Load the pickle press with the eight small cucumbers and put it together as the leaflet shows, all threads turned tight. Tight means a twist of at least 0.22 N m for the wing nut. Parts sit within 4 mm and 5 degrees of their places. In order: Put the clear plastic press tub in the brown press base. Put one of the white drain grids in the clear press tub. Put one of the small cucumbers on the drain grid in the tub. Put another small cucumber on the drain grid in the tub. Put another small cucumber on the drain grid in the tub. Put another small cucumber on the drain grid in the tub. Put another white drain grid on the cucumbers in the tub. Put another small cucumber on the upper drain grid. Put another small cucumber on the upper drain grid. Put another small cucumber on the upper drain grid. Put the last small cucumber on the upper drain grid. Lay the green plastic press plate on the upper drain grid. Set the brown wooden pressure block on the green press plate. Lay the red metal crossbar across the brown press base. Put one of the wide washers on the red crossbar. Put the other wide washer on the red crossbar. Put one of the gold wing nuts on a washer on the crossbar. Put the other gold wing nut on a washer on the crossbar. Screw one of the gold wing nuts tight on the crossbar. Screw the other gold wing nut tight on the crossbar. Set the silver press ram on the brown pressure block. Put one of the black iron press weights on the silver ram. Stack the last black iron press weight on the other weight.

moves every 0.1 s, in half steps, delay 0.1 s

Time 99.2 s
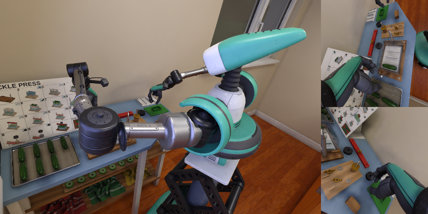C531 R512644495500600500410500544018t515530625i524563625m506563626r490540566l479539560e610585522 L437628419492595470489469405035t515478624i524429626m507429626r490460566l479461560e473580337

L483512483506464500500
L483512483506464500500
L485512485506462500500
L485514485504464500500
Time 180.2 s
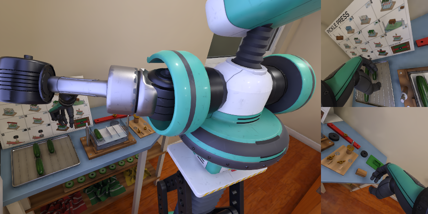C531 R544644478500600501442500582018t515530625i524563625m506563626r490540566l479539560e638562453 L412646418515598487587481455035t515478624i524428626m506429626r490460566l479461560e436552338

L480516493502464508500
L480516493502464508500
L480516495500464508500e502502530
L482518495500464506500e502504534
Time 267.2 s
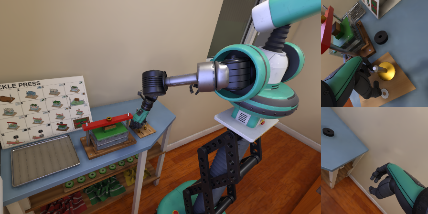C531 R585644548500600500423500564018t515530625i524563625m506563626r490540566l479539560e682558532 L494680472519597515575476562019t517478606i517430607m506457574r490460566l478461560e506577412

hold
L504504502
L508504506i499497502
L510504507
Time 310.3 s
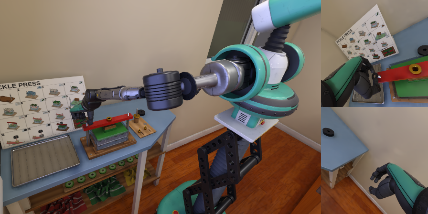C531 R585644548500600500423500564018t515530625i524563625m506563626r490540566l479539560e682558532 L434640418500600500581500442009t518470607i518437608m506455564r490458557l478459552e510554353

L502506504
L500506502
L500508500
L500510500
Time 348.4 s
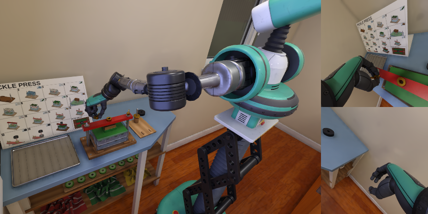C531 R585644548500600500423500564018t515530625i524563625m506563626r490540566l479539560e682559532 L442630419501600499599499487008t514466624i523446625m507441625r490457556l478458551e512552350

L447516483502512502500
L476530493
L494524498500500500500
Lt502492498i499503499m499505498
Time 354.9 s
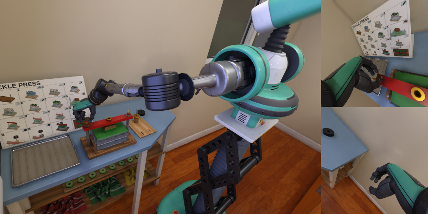C531 R585644548500600500423500564018t515530625i524563625m506563626r490540566l479539560e682559532 L434635419500600500598500481021t515472624i524435625m506435625r490459564l478460557e509554353

L500468500l501500501
L500484500r500500501l501500501
hold
L500500500l500501501
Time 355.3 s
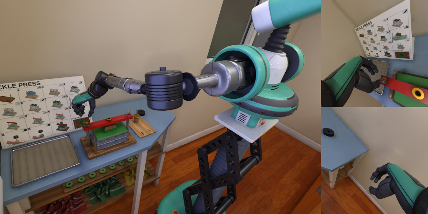C531 R585644548500600500423500564018t515530625i524563625m506563626r490540566l479539560e682559532 L434629419500600500598500481022t515472624i524435625m507435625r490459565l479460558e511552352

hold
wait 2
Lt504498500i500495501m500499500
Lt527487498i502476501m500487504r500501507l501500502
Lt546468485i503448492m500462505r499493532l500501513
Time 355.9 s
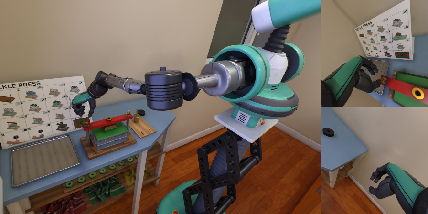C531 R585644548500600500423500564018t515530625i524563625m506563626r490540566l479539560e682559532 L434629419500600500598500481023t518470624i524432626m507434625r490459566l478461559e511553352

Lt545451469i502439480m499436493r494453553l492478540
Lt521444458i501449473m498430474r494408532l483435537
Lt493453463i500474481r494410501l479423513
Lt491475479i500489489m498479483l487442488
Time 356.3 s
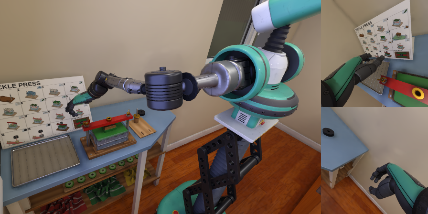C531 R585644548500600500423500564018t515530625i524563625m506563626r490540566l479539560e682559532 L434629419500600500598500481038t570414588i527363604m506359614r485392620l466420606e511553352

Lt495493495i498501500m499496496l497478487
Lt500508506i493522518m499522515r500505504l500496496
Lt493522513i490556529m499570519r502543517l502519511
Lt480534511i493581521m501598486r505586498l511560508
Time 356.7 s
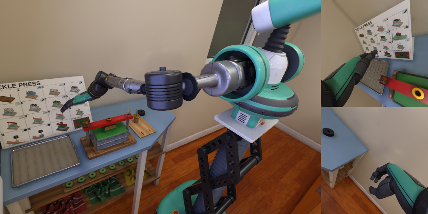C531 R585644548500600500423500564018t515530625i524563625m506563626r490540566l479539560e682559532 L434629419500600500598500481022t562404581i522372611m504363616r483367608l459383591e511553352

Lt466540500i497566507m502578457r506584460l517575479
Lt466542497i501540497m503536457r505550451l513553458
Lt469542495i501517496l509518463
Lt471542491i500508498m500501495
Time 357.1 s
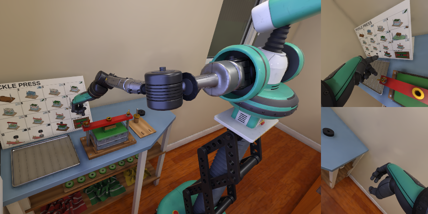C531 R585644548500600500423500564018t515530625i524563625m506563626r490540566l479539560e682559532 L434629419500600500598500481000t552413590i516442627m506456581r490459575l476461569e511553352

Lt472542490i499506498m500500495r500500494l501500495
L500500500500496500500t473542490r500500495l500500498
L500500500500490504500t475541490i498506498l500500499
L500502498500480506500t487543484
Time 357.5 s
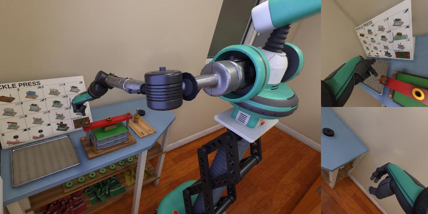C531 R585644548500600500423500564018t515530625i524563625m506563626r490540566l479539560e682559532 L434629419499600500599501485000t534422586i516448625m506456575r490460567l477461560e510553352

L500502496501472510500i498503499
L498502498499468512500t495511497
L498502498499466512500t497505498i498501500
L498502498499466512500t497503499i498501500
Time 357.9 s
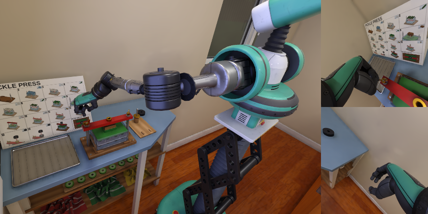C531 R585644548500600500423500564018t515530625i524563625m506563626r490540566l479539560e682559532 L434629418492600499599508507000t526455580i517450625m506456575r490460567l478461560e509554354

L498502496499466514500i499502499
L498502496499466514500t498500500i499502499
L500504496497466512500t498500500
L500504498495466510500i499501500
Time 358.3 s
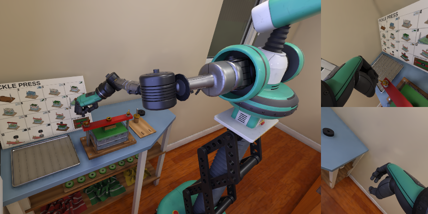C531 R585644548500600500423500564018t515530625i524563625m506563626r490540566l479539560e682559532 L433630417483598494593518532000t523456580i517451625m506456575r490460567l478461560e507557359

L498504500493466510500i500502500
L498504498493466510500i500501500
L498504498495468510500t499500500
L498502498494472508500
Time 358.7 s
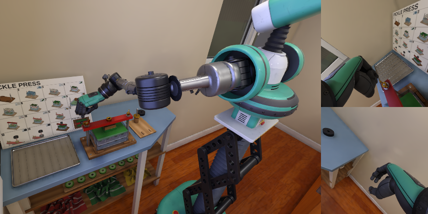C531 R585644548500600500423500564018t515530625i524563625m506563626r490540566l479539560e682559532 L432631417478596485581527553000t522456580i517452625m506456575r490460567l478461560e504562367

L498502500496478506500
L500500500498486504500
Le496496508
hold
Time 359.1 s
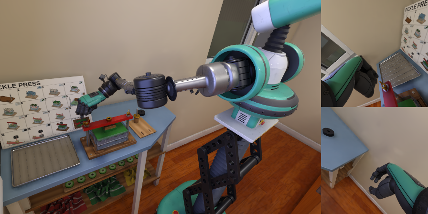C531 R585644548500600500423500564018t515530625i524563625m506563626r490540566l479539560e682559532 L432631416477595481573530561000t521456580i517452625m506456575r490460567l478461560e503564371

hold
hold
hold
L499512510
L499526520
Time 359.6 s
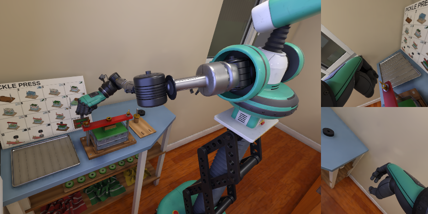C531 R585644548500600500423500564018t515530625i524563625m506563626r490540566l479539560e682559532 L432631416476595481573530561000t521456580i517452625m506456575r490460567l478461560e502563371

L499536524498500500500
L499538524
L499534516
L502528508
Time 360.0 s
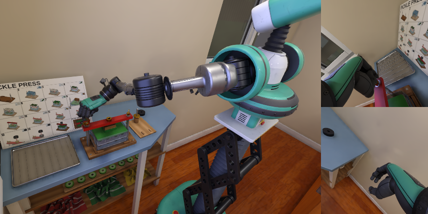C531 R585644548500600500423500564018t515530625i524563625m506563626r490540566l479539560e682559532 L432639422477595480573531561000t521456580i517452625m506456575r490460567l478461560e502567377

L516516507
L531504510
L536498502
L535498486
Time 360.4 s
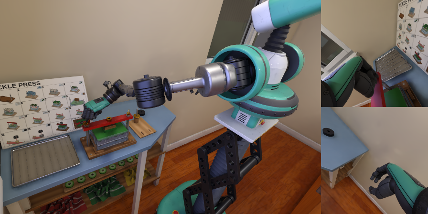C531 R585644548500600500423500564018t515530625i524563625m506563626r490540566l479539560e682559532 L436642423476595480573531561000t521456580i517452625m506456575r490460567l478461560e502569378

L524500469500500500500
L510500457
L492498458
L474498467
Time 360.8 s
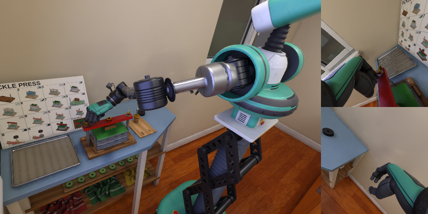C531 R585644548500600500423500564018t515530625i524563625m506563626r490540566l479539560e682559532 L440642417476595480573531561000t521456580i518455624m506456575r490460567l478461560e503567372

L461500484i499496501
L458500502
L465500522
L478500535
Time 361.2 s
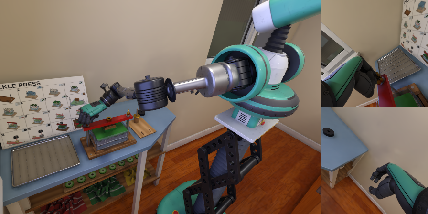C531 R585644548500600500423500564018t515530625i524563625m506563626r490540566l479539560e682559532 L432641415476595480573531561000t521456580i518454624m506456575r490460567l478461560e503568374

L496502544i499496501e492506536
L516502541i499495501
L531500526
L543500510i499496501
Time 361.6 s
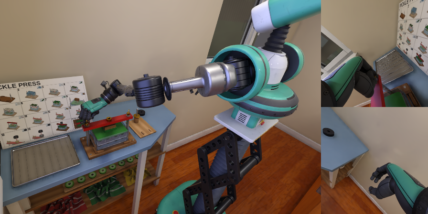C531 R585644548500600500423500564018t515530625i524563625m506563626r490540566l479539560e682559532 L434642423476595480573531561000t521456580i517451625m506456575r490460567l478461560e502569378

L539498488
L528498470
L510500459
L492500458i499496501
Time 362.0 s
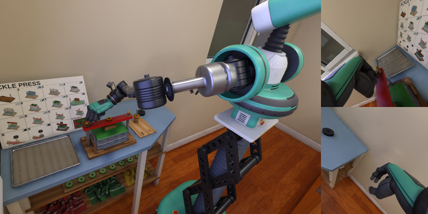C531 R585644548500600500423500564018t515530625i524563625m506563626r490540566l479539560e682559532 L440642420476595481573531560000t521456580i517452624m506456575r490460567l478461560e502568374

L474500467
L463498480i499495502
L458498500
L463500520i499495502
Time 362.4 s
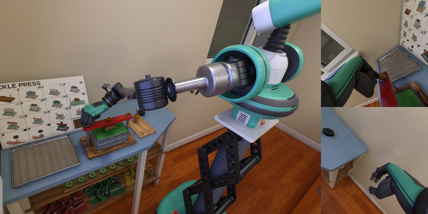C531 R585644548500600500423500564018t515530625i524563625m506563626r490540566l479539560e682559532 L435641414476595480573531561000t521456580i517453624m506456575r490460567l478461560e503567371

L478502535
L496500542i500498500
L518500537i500501500
L531500526
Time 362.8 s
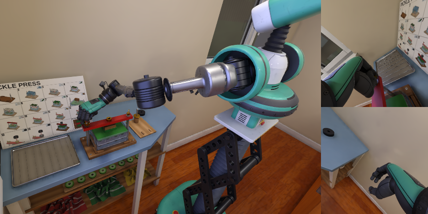C531 R585644548500600500423500564018t515530625i524563625m506563626r490540566l479539560e682559532 L431642421476595480573531561000t521456580i517448626m506456575r490460567l478461560e502569377

L540500508i500502499
L539500488i501505498
L530500468i501507498
L516498457i500502499
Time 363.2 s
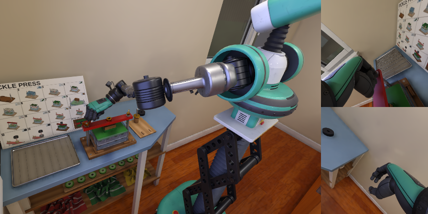C531 R585644548500600500423500564018t515530625i524563625m506563626r490540566l479539560e682559532 L439642422476595481574531560000t521456580i517450625m506456575r490460567l478461560e502569376

L496498456i500502500
L478498461i500501500
L463500478
L456502496i499497501e495498516
